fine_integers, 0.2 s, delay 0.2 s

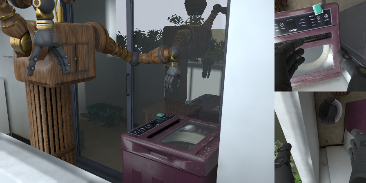R 436 -369 1368, 0 0 -100, 0 100 0, 126, tips 0 -75 145, 23 74 147, 0 74 147, -23 74 147. L 447 567 1139, -7 12 -99, 25 96 10, 71, tips 0 46 145, 23 -43 147, 0 -43 147, -23 -43 147. Camera 1282 -951 1515, -58 78 -23, 80 60 0
43570,-36928,136764,0,-31416,6,12610,0,-7529,14510,2303,7362,14674,0,7362,14674,-2303,7362,14674,44708,56701,113907,-3808,-30277,-1764,7126,0,4573,14527,2303,-4323,14688,0,-4323,14688,-2303,-4323,14688

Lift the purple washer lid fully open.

43563,-37010,136745,0,-31414,0,12610,0,-7528,14510,2303,7360,14675,0,7360,14675,-2303,7360,14675,45379,56749,105812,6640,-29469,-2097,7262,0,4651,14527,2303,-4393,14687,0,-4392,14687,-2303,-4390,14687
